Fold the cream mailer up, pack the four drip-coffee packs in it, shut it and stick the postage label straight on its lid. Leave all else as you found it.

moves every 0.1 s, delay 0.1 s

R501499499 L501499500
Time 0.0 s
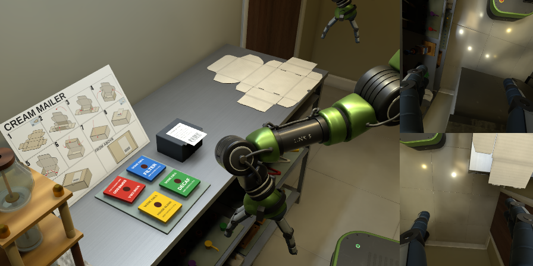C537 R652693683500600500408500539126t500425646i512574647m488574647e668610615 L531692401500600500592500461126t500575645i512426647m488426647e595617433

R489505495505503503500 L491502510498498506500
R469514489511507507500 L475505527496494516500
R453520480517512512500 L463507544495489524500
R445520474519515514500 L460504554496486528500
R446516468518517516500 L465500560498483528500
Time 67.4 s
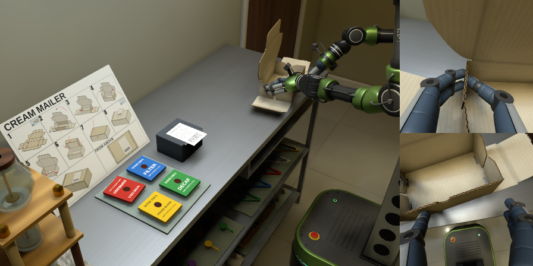C537 R608712626459585534563500577126t500426646i512574647m488574647e727655614 L563714610421543544547497588000t500506643i512492646m488492645e641659502

L501510499503500507500
Rt500498499 L501510498502500506500t500475485i500522489m500521490
L500510497501500505500
hold
R498501503
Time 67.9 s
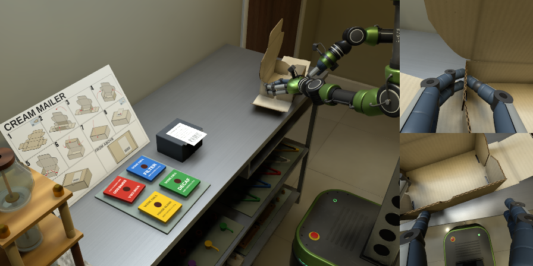C537 R608712625459585534563500578126t500427646i512574647m488574647e727655614 L565713610417532546549499587000t500505644i512491647m488491646e639659501

Rt500496498
Rt500495498
R499499505500501500500 L494514496501498499500
R509490512501499499500
R519479523503496498500t500495498
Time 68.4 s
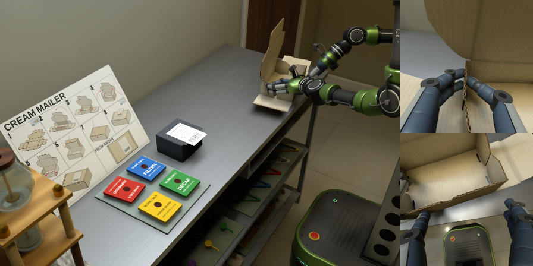C537 R609712626459585533562500578126t500426646i512574647m488574647e727655613 L565713611417532546549499587000t500505644i512491647m488491646e639659501

R522473538504492497500t500497498 L493514495500498497500
R518473550505489497500t500501500 L493513494499498496500
R509477559505487497500t500503501
R501481563505487498500 L492511494
R491488565503487498500
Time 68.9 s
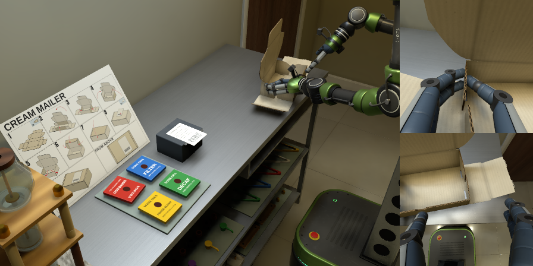C537 R616701645457584533550492586126t500423645i512574647m488574647e724654598 L565714611418535546549499587000t500505644i512491647m488491646e639659501

R483493564502488499500 L493510494501498499500
R479497564501488500500
R477498564500489500500
R477498564500489500500
R478498563500489500500
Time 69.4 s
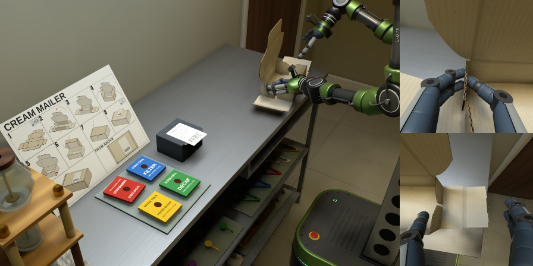C537 R608698673451584526533490594126t500425645i512574647m488574647e697662607 L565714611418535546549499587000t500505644i512492647m488492646e639659501

R484501563501489502500
R490504564501489503500
R501509563501490506500
R509515562501491507500
R512527553501492508500
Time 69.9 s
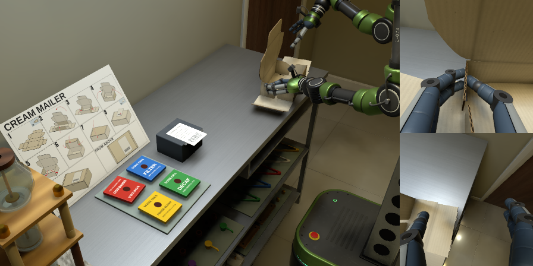C537 R603700701443581517517491598126t500425645i512574647m488574647e680662631 L565714611418535546549499587000t500505644i512492647m488492646e639659501

R508538543500491508500
R502550524500490506500
R497554509500491504500
R496541499500494502500
hold
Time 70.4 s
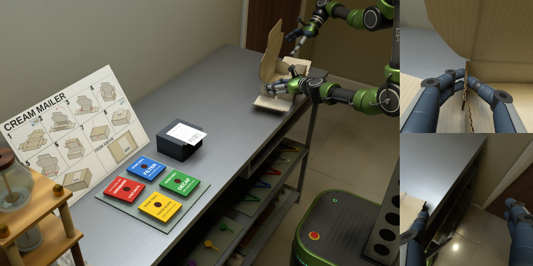C537 R605719714433574508503492600126t500425645i512574647m488574647e675657649 L565714611418535546549499587000t500505644i512492647m488492646e640659501

R499506498500499500500
hold
hold
R498500494
R497500489500499500500
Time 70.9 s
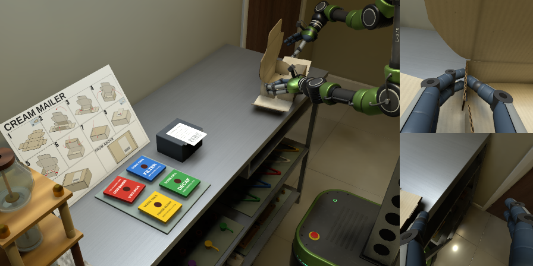C537 R604722714433574507502492600126t500425645i512574647m488574647e674656651 L565714611418535546549499587000t500505644i512492647m488492646e639659501

R496498486
R495495487
R495495489
R495498490
hold
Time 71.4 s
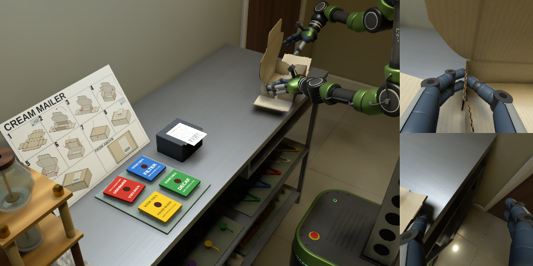C537 R602720709433574507501492600126t500425645i512574647m488574647e675658647 L565714611418535546548499587000t500505644i512492647m488491646e639659501

hold
R499500499
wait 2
R499503497t500505500i500495500m500495500
R498505492
R494505480t500505500i500495500
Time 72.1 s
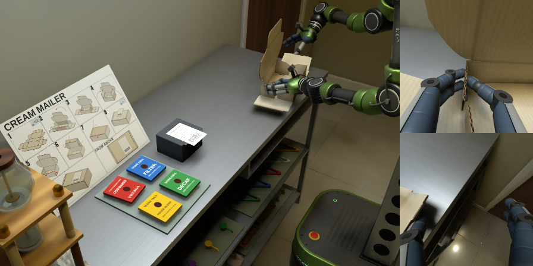C537 R602721707433574506501492600126t500426645i512573647m488573647e675658645 L565714611418535546548499588000t500505644i512492647m488491646e639659501

R489502470t500504500i500496500m500496500
R487501466t500505500i500495500m500496500
R488499469500501500500m500496500
R492495475499503500500t500504500i500496500m500497500
R496490480498506500500t500504500i500496500m500497500
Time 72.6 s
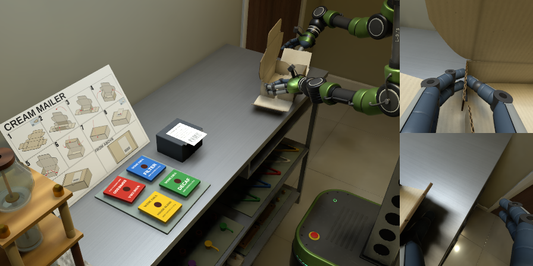C537 R598722696433574507501492600112t500435646i512564647m488565647e677661637 L565714611418535546548499588000t500505644i512492647m488491646e639659501

R497486482497507500500i500496500m500497500
R497483483497507500500t500503500i500496500m500497500
R496483482496506500500t500503500i500496500m500497500
R495483480496506501500t500503500i500496500m500497500
R494484479495505501500t500503500i500496500m500497500
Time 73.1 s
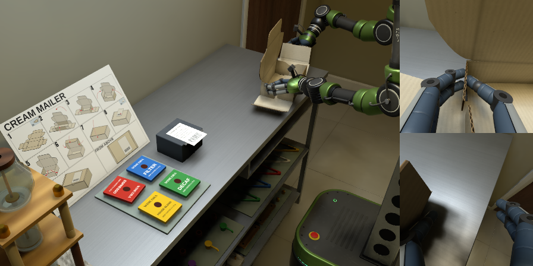C537 R596717688434574509509496599103t500440646i512559647m488561647e681662628 L565714611418535546548499588000t500505644i512492647m488491646e639659501

R493485477495505501500t500503500i500496500m500497500
R492486476494504501500t500502499i500496500m500497500
R492487475494505501500t500501499i500495500m500496500
R492487475494505501500t500502499i500495500
R492488476494505502500t500503499i500495500m500496500
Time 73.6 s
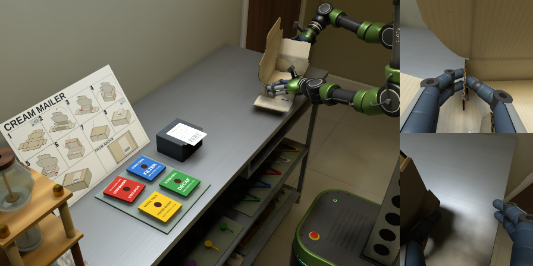C537 R593709678433574508517504598090t500448646i512553647m488556647e684663622 L565715610418535546549499587000t500504643i512490647m488492646e640659501

R492489477494505502500t500503500i500495500m500496500
R492492477494505502500t500503500i500495500
R491496476494504502500t500504500i500495500m500496500
R490501474495504502500t500504499i500495500m500496500
R489504473496502501500t500505500i500495500m500496500
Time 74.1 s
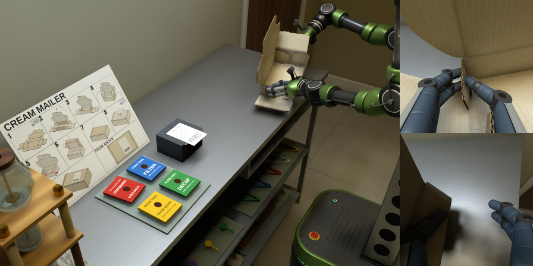C537 R590704668431573505523515596069t500462646i512546647m488551647e688663617 L565715609419535547550498587000t500503643i512486648m488492645e641659501

R488506473497500501500t500505500i500495500m500496500
R488509473t500504501i500495500m500496500
R501504506t500503501i500495500m500496500 L498501501500500500500i500530485
Rt500503501i500495500m500496500
R501504511t500503501i500495500m500496500
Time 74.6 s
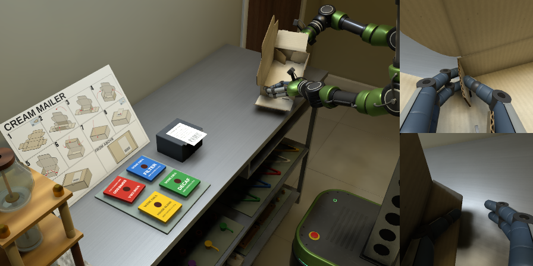C537 R588702662429570496520526595042t500483645i512539647m488546647e688663617 L566716609422536551553495585000t500502643i512483649m488491646e643659501

Rt500505500i500495500m500495500
Rt500505500i500495500m500495500
Rt500505500i500495500m500495500
Rt500505500i500495500m500495500
Rt500505500i500495500m500495500
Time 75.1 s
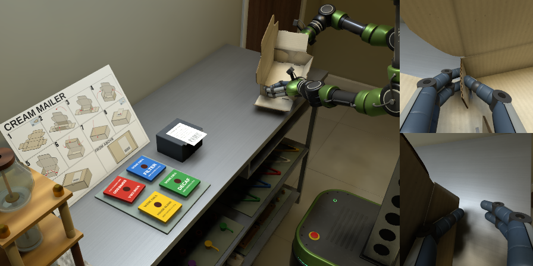C537 R589703665430571501523521595032t500488646i512533647m488540647e689664616 L565716609420536549551496586000t500502643i512485648m488492646e642659501

Rt500505500i500495500m500495500
Ri500495500m500495500 Li500528487m500522488
Ri500495500m500495500 L500501500
Ri500495500m500494500
Ri500495500m500494500
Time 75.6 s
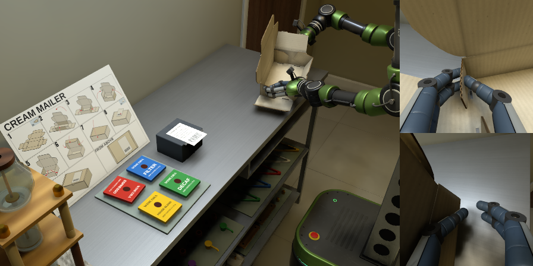C537 R588703665430571502523520595017t500495645i512525647m488533647e689663616 L564716609420536548550496586000t500502642i512486648m488491646e642659501

Ri500495500m500494500
Ri500495500m500494500
Ri500495500m500494500
Ri500495500m500494500
Ri500495500m500494500
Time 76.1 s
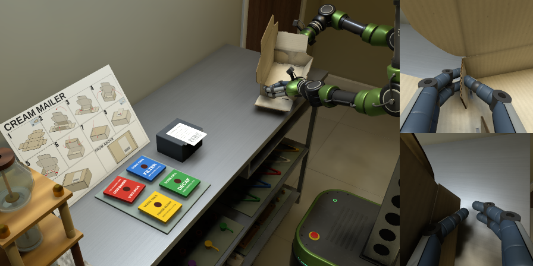C537 R588703665430571502523520595009t500495645i512518647m488524647e689663616 L564716609420536548550496586000t500502642i512486648m488491646e642659501

Ri500495500m500494500
Rt500497500m500491500
R504502508503501499500t500481500i500506500m500501500 L500500501499500498500
R510505522506501498500t500475499i500516500m500511500 L500499501497500494500
R515507533508502497500t500461497i500523500m500521500 L500497501495500490500
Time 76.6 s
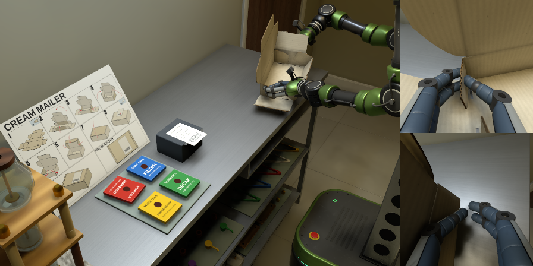C537 R589704666430572503524519595006t500491646i512513647m488515647e689663616 L564715609420537548550496586000t500502642i512486648m488491646e642659501

R517508537509502496500t500464495i500520500m500519500 L500496501494500488500
R518508536509503495500m500513499 L500495501494500487500t500480486i500526486m500524487
R519508535509503495500t500486497 L500495500494500486500
R519507534509503494500t500496500 L499496499495499489500
R519506533508503494500t500505502
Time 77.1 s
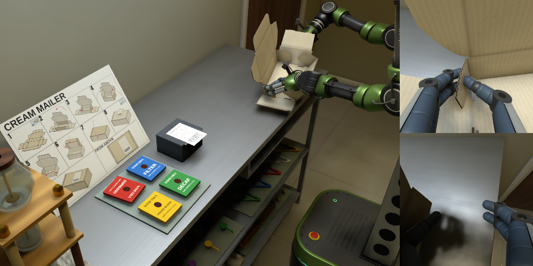C537 R596707682435574514527506596073t500447641i512537647m488537647e686663620 L564714610429554545550495586000t500502642i512488648m488490646e643659502

R519503532506502494500t500513504 Lt500480488i500524488
R519499533505501494500t500513504
R519496533504501494500t500510502
R518495533503501494500t500505501
R515496526502501495500
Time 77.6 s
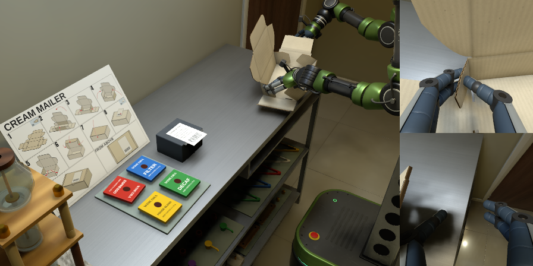C537 R604708697442578523530494595062t500459645i512537647m488538646e684663625 L564714609431559542549495587000t500502642i512489648m488490646e643659503

hold
R504499504
hold
L501500499i500523488m500526486
hold
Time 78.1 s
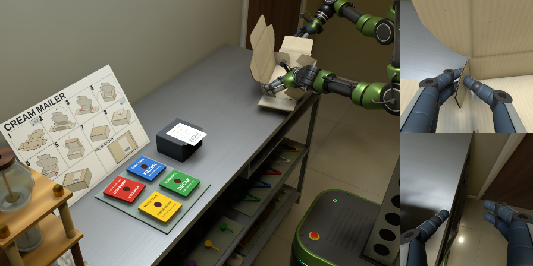C537 R608708704445580525530491595060t500461645i512537647m488538646e682662629 L564714609431559542549495587000t500502642i512489648m488490646e643659503

R500499499
hold
R501498498
hold
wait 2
R502477500
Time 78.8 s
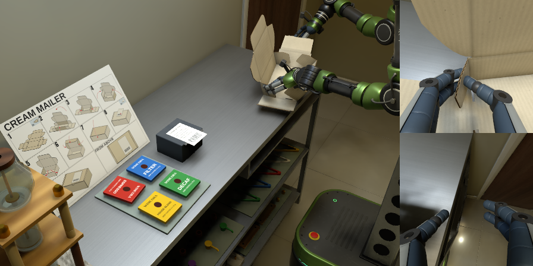C537 R608707703445580525530491595060t500461645i512537647m488538646e682662629 L564714609431559542549495587000t500502642i512489647m488490646e643659503

R504456498
R503443488500501498500
R502446475500503496500
R498457458500504495500
R495469446499505494500
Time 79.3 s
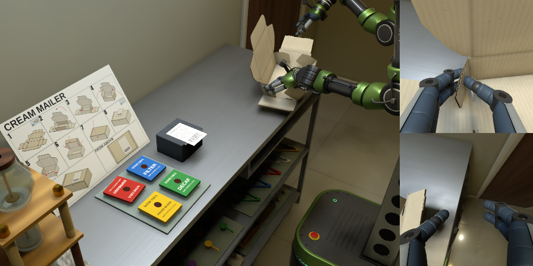C537 R609689698448582526532490594060t500461645i512537647m488538646e683663628 L564714609431559542549495587000t500502642i512489647m488490646e643659502

R491480439498506494500
R488487438498506494500
R484495438498506495500 Lt500481489m500527485
R481501439498505496500
R478506440498505497500
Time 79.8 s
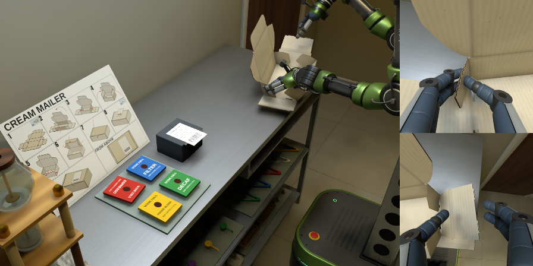C537 R604682672459587529540489591060t500461645i512537647m488538646e689663616 L564714609431559542549495587000t500502642i512489647m488490646e643659503

R477509440498505498500
R477515442498505498500
R477522446497504497500
R479533454497504497500
R482541463498503498500
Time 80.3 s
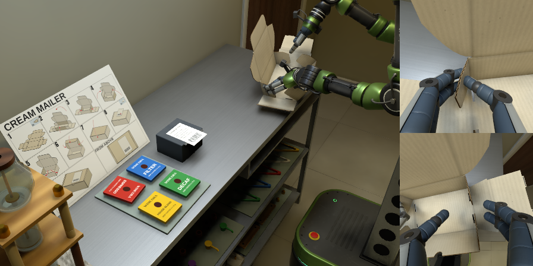C537 R594688647466589529546489588060t500461645i512537647m488538646e696663613 L564714609431559542549495587000t500502642i512489647m488490646e643659503

R487545474499502498500
R492545484499501499500
R496543492
R499541497
R501534499 L501500501
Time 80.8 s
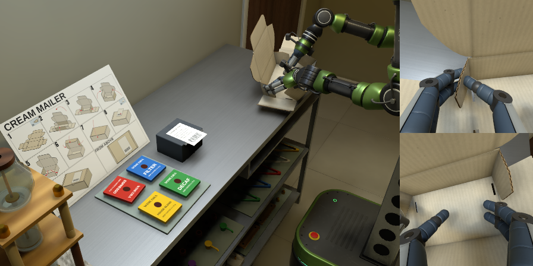C537 R589708638469591529548489587060t500461645i512537647m488538646e697663615 L564714609431559542549495587000t500502642i512489647m488490646e643659503

R501527500 L502500503
R501521500 L502500504
R501518500 L503501504
R501516500 L502501504i500521489m500528484
R501515500 L502502503
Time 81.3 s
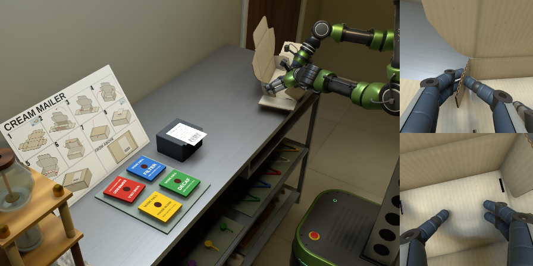C537 R589719638469591529548489587060t500461645i512537647m488539646e698663614 L565714610431559542549495587000t500503642i512490647m488489647e642659503

R500512500 L501502502
R500509500 Li500519490m500529483
L502503501500498499500
Rt500498501 L504503502499496499500
L506503503498494499500
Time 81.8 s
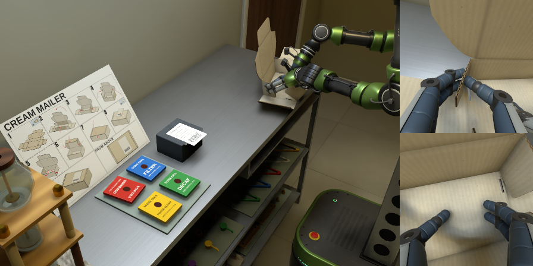C537 R588721637467590528548491587058t500463645i512537647m488539646e698663614 L566714611431559541548495587000t500503642i512491647m488489647e641659503

Rt500497501 L506503503498494499500
L506503503499494499500
Rt500496502 L506502503499495499500
L505502502
Rt500495502
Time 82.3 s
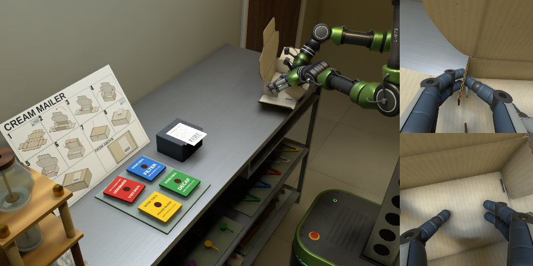C537 R588721637467590527548492587058t500463645i512537647m488539646e698663614 L568714612427560534541498591000t500503642i512491647m488489647e638660502

R501507501 L502501500500499499500
Rt500494501 Li500518491m500530482
hold
Rt500493501
R501507501502501498500 L501501500500500498500
R500505499502502498500t500493501 L497500501498501494500
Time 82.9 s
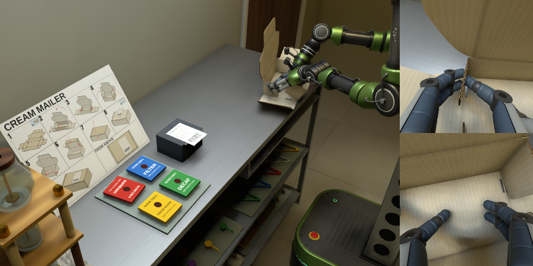C537 R589721637467590527548492587058t500463645i512537647m488539646e698663614 L568714612427560533540498592000t500503642i512491647m488489647e637660502

R499503497502504498500t500493501 L493498502495503489500
R497503495502505498500t500492501 L488496502493504485500
R496503492501506499500 L485496501493505484500
R495503491501506499500 L483497501493506484500
R495503490501507499500t500492501 L483497500493506485500
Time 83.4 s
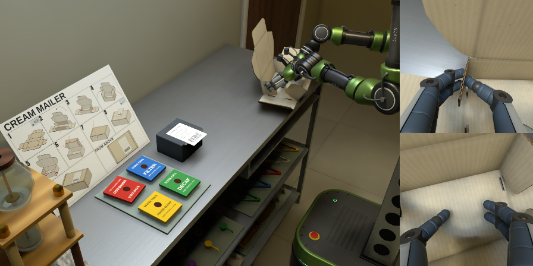C537 R588721636469591529553491585059t500462646i512537647m488539646e698663615 L565713613437572531543498590000t500503642i512491647m488489646e638661507

R495503490501507499500t500492501 L482498500492506485500
R495503490501507499500 L482498501492506485500
R496504490501506499500 L481498502491506486500
R496504490501506499500t500493500 L481497503491506487500
R496504490501506499500 L481497503491505487500
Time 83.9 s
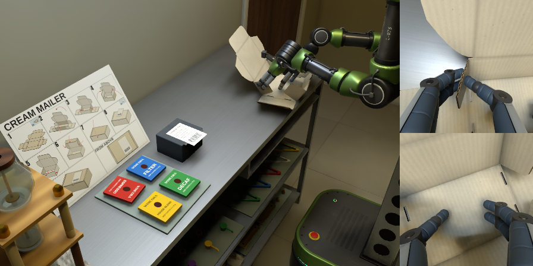C537 R586721632472590532561491579061t500460646i512537647m488539646e697663616 L558712613459587526551499586000t500503642i512490647m488490646e631663520

R497504490500506499500 L481497504491505487500
R497504490500506498500t500495500 L482498504491506487500
R498504490500506498500t500497500 L483498505490506487500
R499503493 L486498506490504488500
Rt500499500 L489498506490501489500
